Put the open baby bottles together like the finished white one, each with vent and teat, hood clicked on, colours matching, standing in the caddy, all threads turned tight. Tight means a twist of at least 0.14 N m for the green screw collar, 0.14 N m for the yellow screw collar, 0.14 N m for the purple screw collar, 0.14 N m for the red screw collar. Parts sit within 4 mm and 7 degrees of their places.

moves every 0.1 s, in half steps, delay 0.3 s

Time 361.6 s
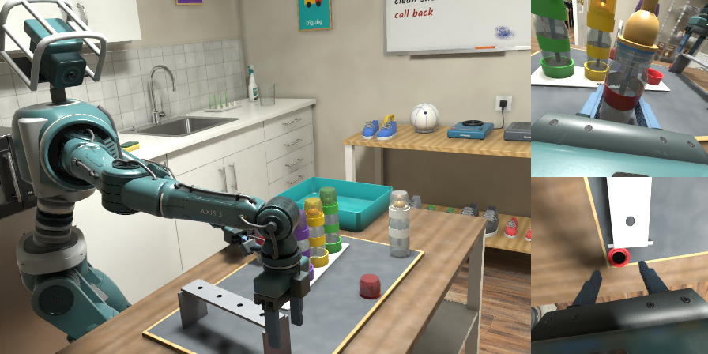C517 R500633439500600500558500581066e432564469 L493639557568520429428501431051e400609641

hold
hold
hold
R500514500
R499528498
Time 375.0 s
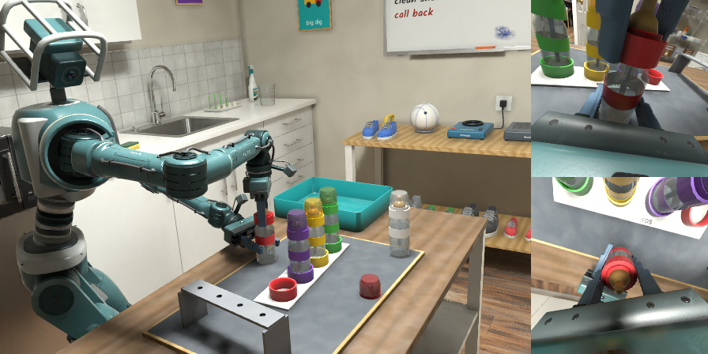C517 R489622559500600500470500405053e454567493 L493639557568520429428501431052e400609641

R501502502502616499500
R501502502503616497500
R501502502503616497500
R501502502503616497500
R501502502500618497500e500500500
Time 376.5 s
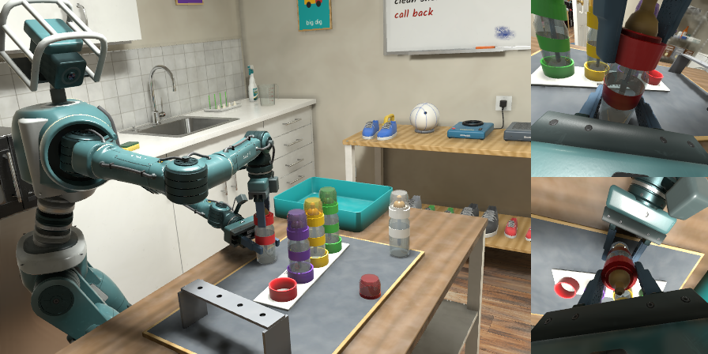C517 R490622559500600500539500592053e454570494 L493639557568520429428501431052e400609641

R501502502502548499500
R501502502502534499500
R501502502502522499500
R500500500500496500500 L500500500500500500500
L502500499
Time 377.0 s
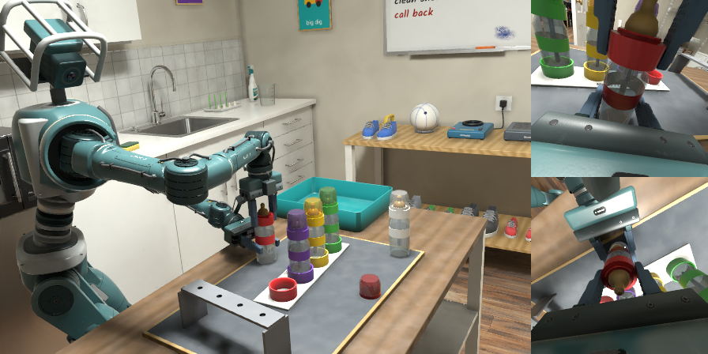C517 R489622559500600499582501558053e454570494 L493639557567520428427501432052e400609642

hold
hold
hold
R500500500500498500510
R500500500500498500509
hold
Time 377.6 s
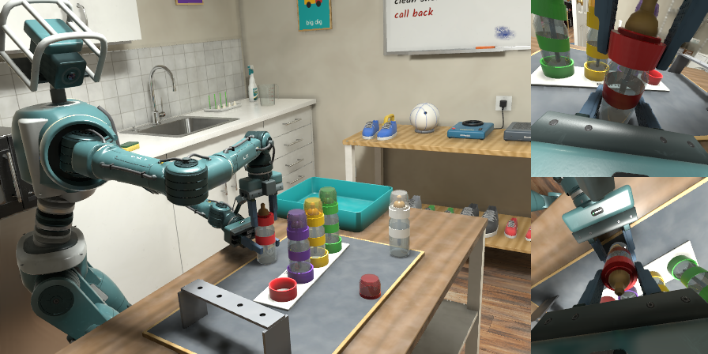C517 R490622559500600499580501560053e454570494 L493639557568520429427501431052e400609641

hold
R500496500
R500482500500498500500
R500458500499494498500
R502426499495486497500
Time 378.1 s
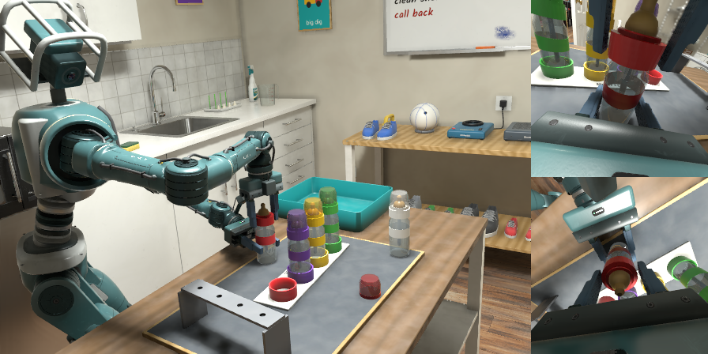C517 R489621559500600499580501561062e454570494 L493639557567520429427501432052e401609641

R505398496492480493500
R516388487491476492500
R531398472491476492500e504446505 Le498500501
R555430450491476492500e494450489
R577468433492476491500e491472486
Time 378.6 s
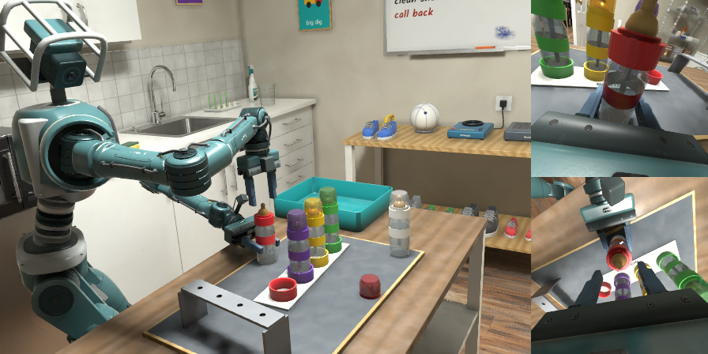C517 R492598557506600494569500573062e456563495 L493639557567520429427501432052e401609641

R586506422492474491500
R589530420492474491500
R591540418494474489500
R592542420494474487500
R592544420494474487500
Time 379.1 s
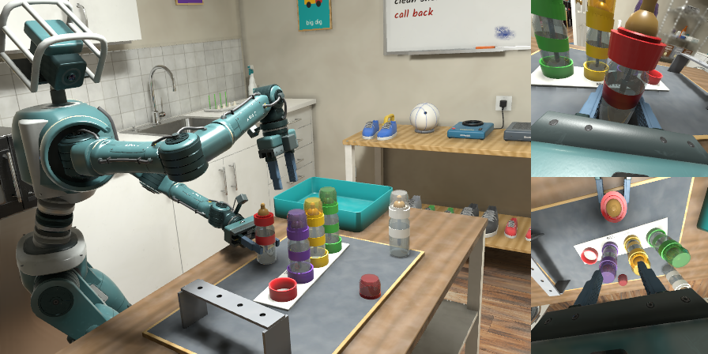C517 R511594540515598490552501585062e454557492 L493639557567520429427501432052e401609642

R591546421494474487500
R589550423494474487500
R584556426497474487500
R576572435497474487500
R565590447497474487500
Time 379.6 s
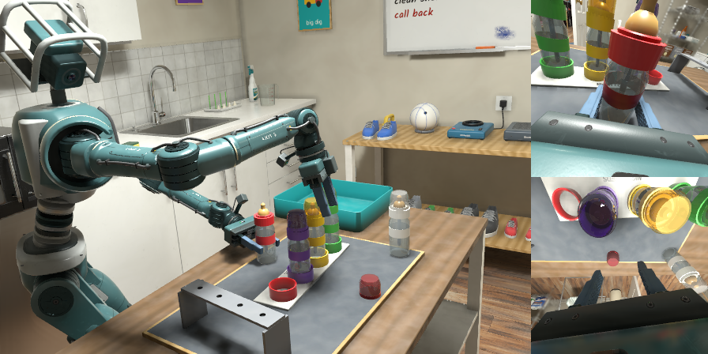C517 R535606519528595491530501595062e453562491 L493639557567520429427501432052e401609642

R546602465499474486500
R529602479499476486500
R514580491500482490500e498526504
R504552499501490494500e497516503
R501524502
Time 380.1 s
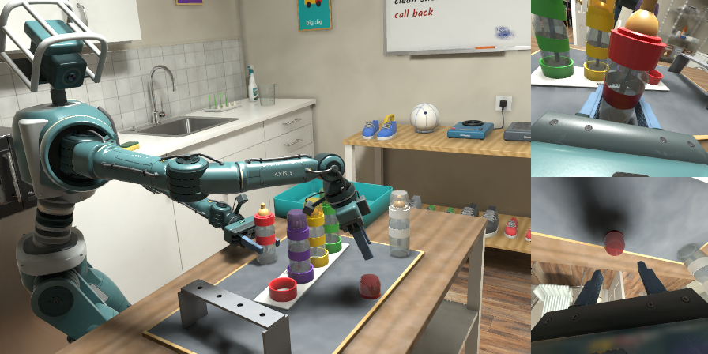C517 R551628507541591497507500600062e455571495 L493639557567520429427501432052e401609642

hold
hold
hold
hold
hold
R499502498
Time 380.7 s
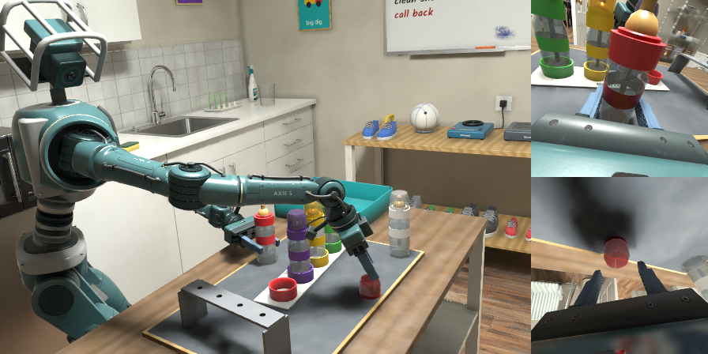C517 R551635507543590499503500600062e455573496 L493639557567520429427501432052e400609641

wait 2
R500502500
R500516500499498498500
R498532501
R498546501
R500552500
R500540500
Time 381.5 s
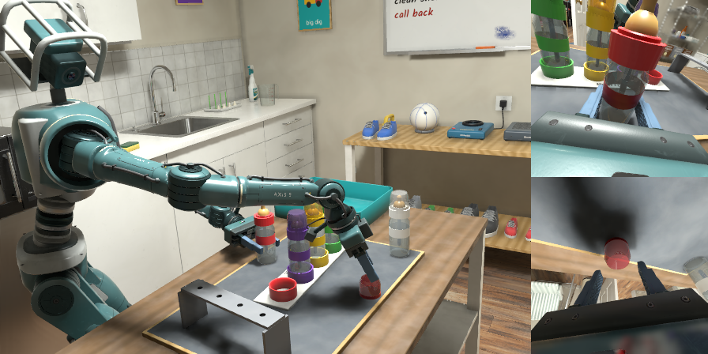C517 R551638506544590499502500600062e454575496 L493639557567520429427501432052e400609641

R499522498500500500480
R500508500
hold
R500500500
R499496498
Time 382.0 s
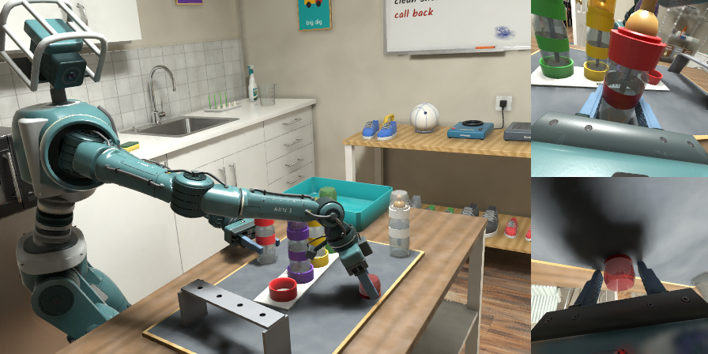C517 R551647506543590499502500600053e455579499 L493639557567520429427501432052e400609641

R500482500
R501462502499502498495
R500430500
R500400500502500499500
R500384500
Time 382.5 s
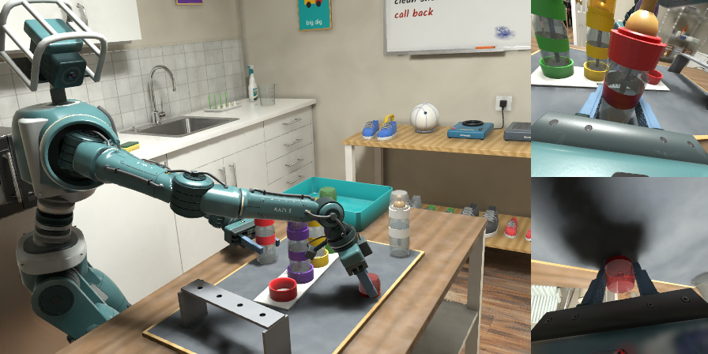C517 R551644507544590498502501600046e454577498 L493639557567520429427501432052e400609641

R498380501e502450483
R492378509e496448483
R478384518
R456402538
R437424556
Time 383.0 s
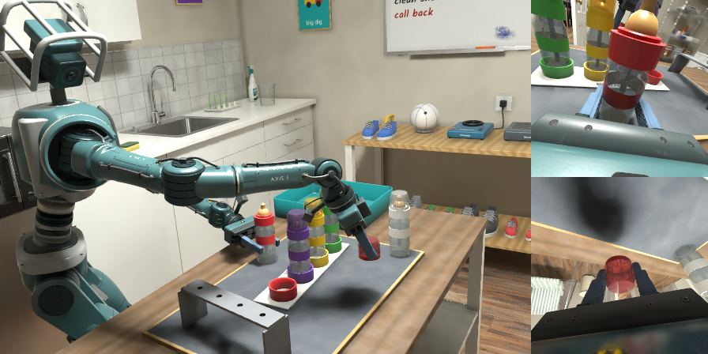C517 R551617507544590499502500600046e453565491 L493639557567520429427501432052e400609641

R422454569
R414480578
R409496582
R407502583
R406504584e497494493
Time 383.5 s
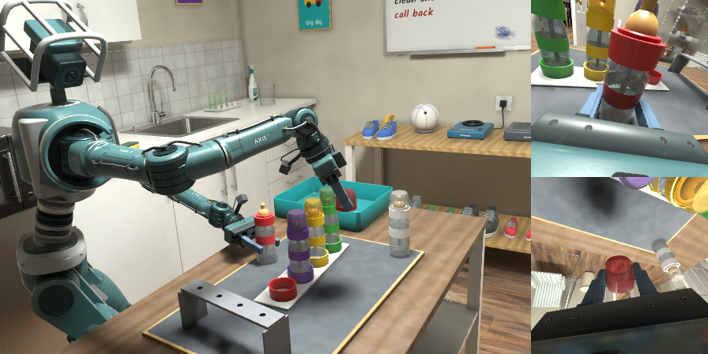C517 R535596520545589499502500600046e447560482 L493639557567520428427501432052e401609641

R406504584
R406504584
R407508586501500502500
R412520582
R421530571
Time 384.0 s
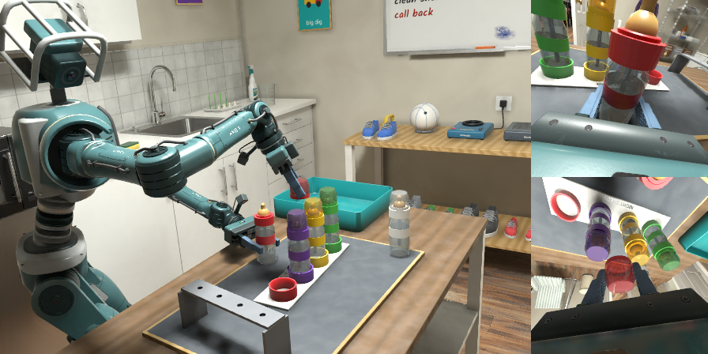C517 R509596542544590499502501600046e445560481 L493639557567520429427501432052e400609641

R447536548
R473534524
R492522509
R498508504
hold
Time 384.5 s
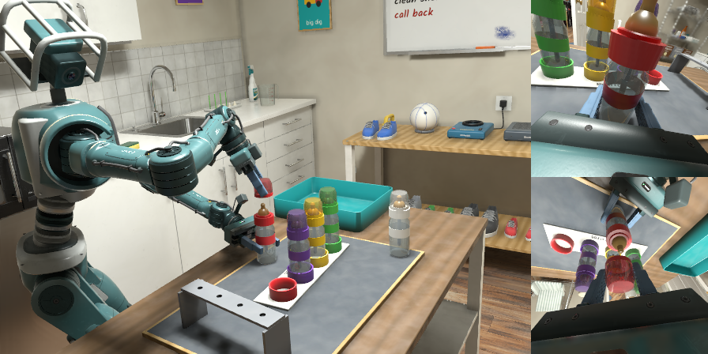C517 R490602559544590499502500600046e450563487 L493639557567520429427501432052e400609641

hold
R502512499
R506526498
R506538498e497506497
R503542500e499504498
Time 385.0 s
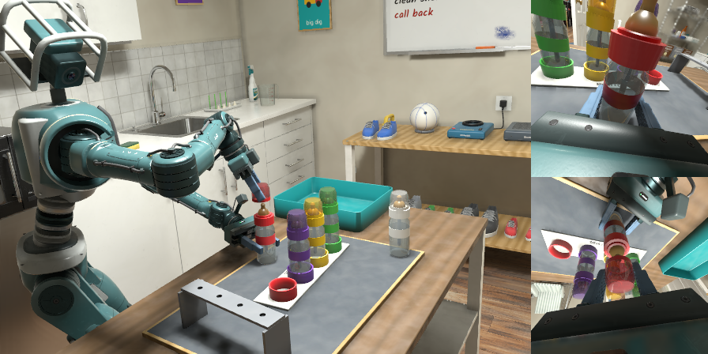C517 R490606559543590499502500600046e450563487 L493639557567520429427501432052e400609641

R500534500e497510497
R500524500e497512497
R500522500e499506498
R500524500499500498500
R499530498
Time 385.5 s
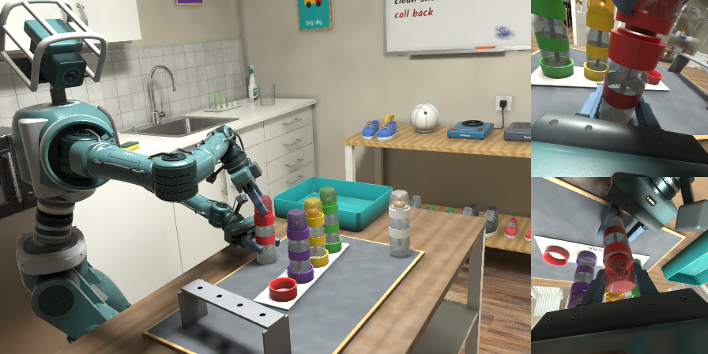C517 R490614559544590499502500600048e450566487 L493639557567520429427501432052e400609641

R502536499
R500538497
R502534499
R500516500
R500500500
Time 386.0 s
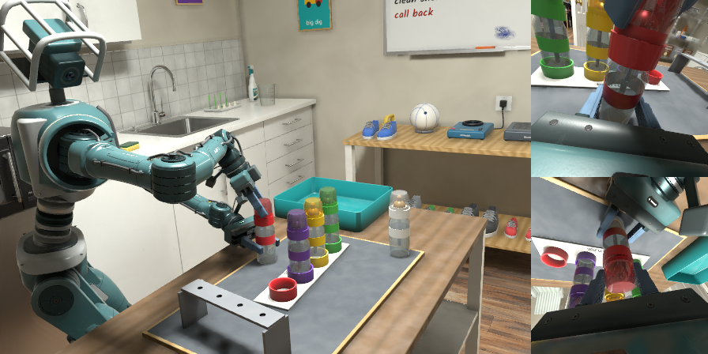C517 R490615559546589499502500600048e450566487 L493639557567520429427501432052e400609641

R500496500
hold
hold
hold
L501502502500500500510
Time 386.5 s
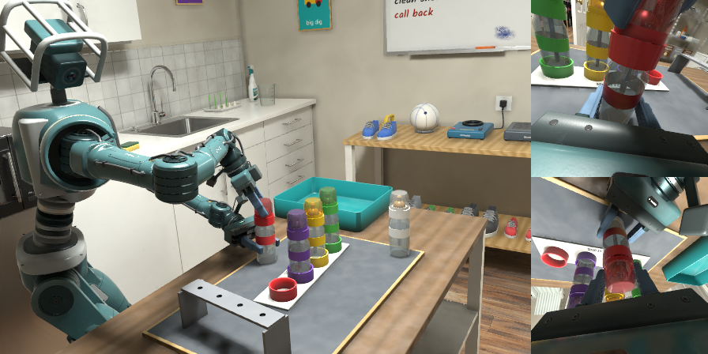C517 R490615559545589499502500600048e450566487 L493639557567520429427500432052e401609642

L500502500500500500508
hold
hold
R500496500 L500500500500500500520
R500482500
R500460500
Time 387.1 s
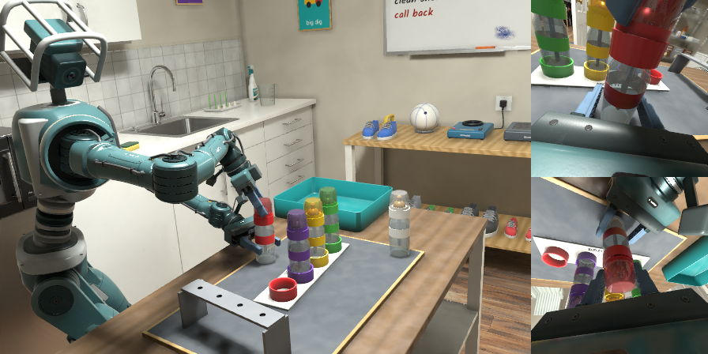C517 R490614559544590499502500600048e450566487 L493640557567520429427500432060e401609641

R499426498
R495398494
R491388479501500502500e494462489
R484400459e479464474
R477440431e456480448
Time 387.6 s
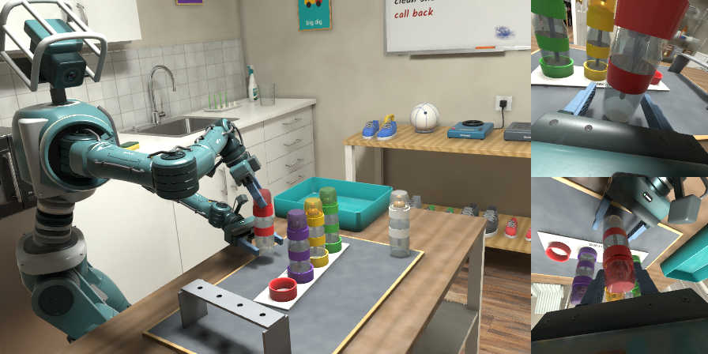C517 R490599559544590499502500600048e450562487 L493640557567520429427500432080e401609641

R474484408e430496426
R485510389
R499524382 L500498500
R526530386
R550530393
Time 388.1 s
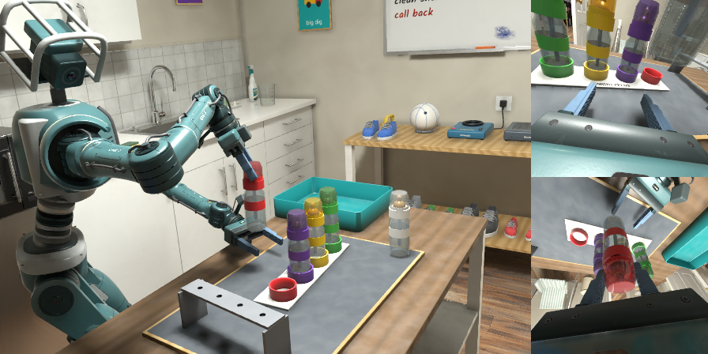C517 R485586542544590499502500600048e435557471 L493640557567520429427500432080e401609641

R562538406
R561548422497500500500
R541548452
R519540479
R506522495
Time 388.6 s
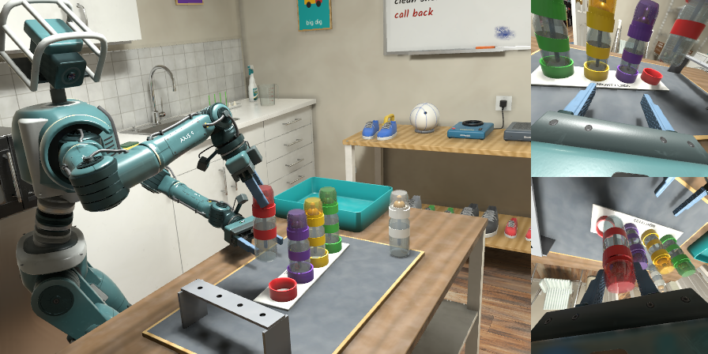C517 R496595514544590499502500600048e419558462 L493639557567520429427500432080e401609642

hold
hold
R502510506
R505520509
R502532506
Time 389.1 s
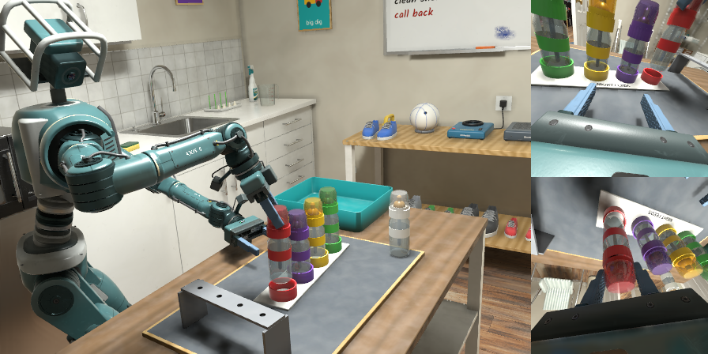C517 R500602509544590499502501600048e419558461 L493639557567520429427500432080e401609642

R500538503
R500534500
R500528500
R500518500
R500512500500500500510
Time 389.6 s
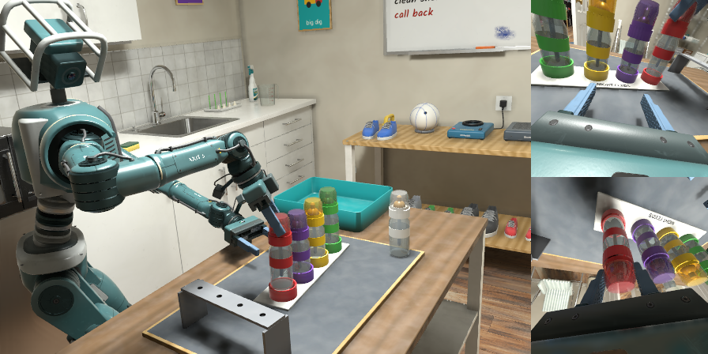C517 R500609510544590499502501600048e420559462 L493639557567520429427500432080e401609642

hold
hold
hold
R500498500 L498500501
R500486500501500502500 L489496512
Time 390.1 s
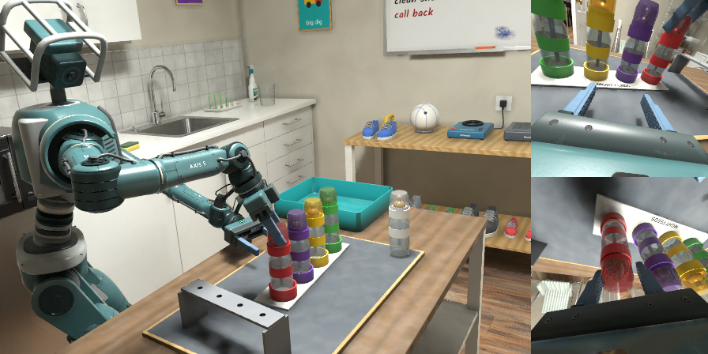C517 R500613510544590499502500600058e420559462 L493639557567520429427500432080e401609642

R498470501501500504500 L477494526
R494442502500500513500 L463488540
R490418503500500523500 L454486548
R480404511503500529500 L452486552
R468404521501500530500 L453488551
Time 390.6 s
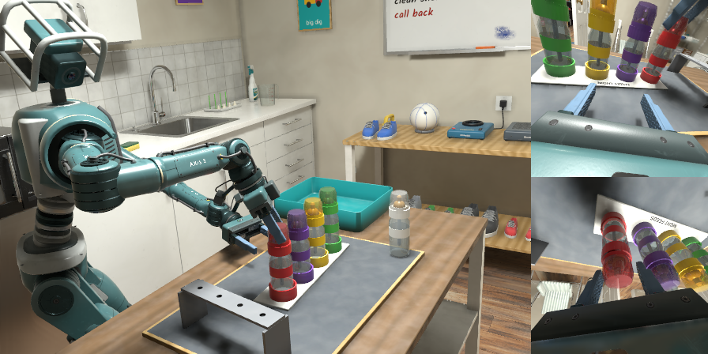C517 R500608510541591499502500600058e421559462 L490638561567520429427500431080e399609651

R451426532500500528500 L460488543
R436456542501500527500 L471490531
R427492546500500526500 L485494517
R430520544500500526500 L497498505502500499500
R453532531501500520500 L500500500
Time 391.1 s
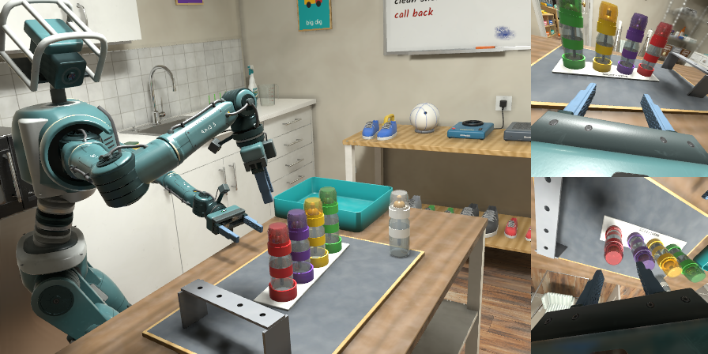C517 R491586515517598500502500600058e431558468 L478635573567520429427500431080e394607669

R479532515500500513500
R494520505e497498500
Re497496500
hold
hold
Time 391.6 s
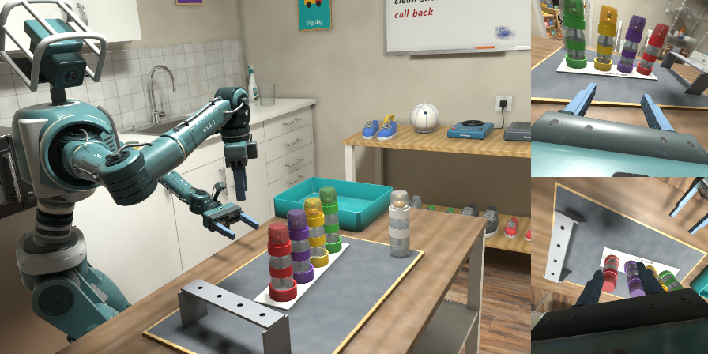C517 R479591523500600500502500600058e432558469 L476634575567520429427501431080e393606670

hold
hold
hold
hold
hold
